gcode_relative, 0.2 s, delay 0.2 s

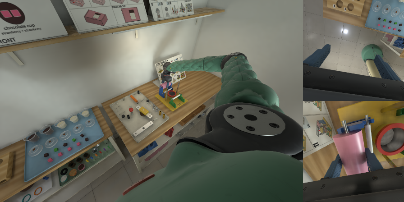R 736 -706 122, 0 0 -100, -100 1 0, 54. L 625 634 594, 0 0 -100, 0 -100 0, 110. Base. Head -38 47. Camera 125 -49 830, 54 -42 -73, -61 -79 0

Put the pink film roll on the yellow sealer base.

T1 G91 G1 X0.3 Y0.3 Z3.4 A0.0 B0.0 C0.0 S69.9
T2 G91 G1 X-0.4 Y0.1 Z0.1
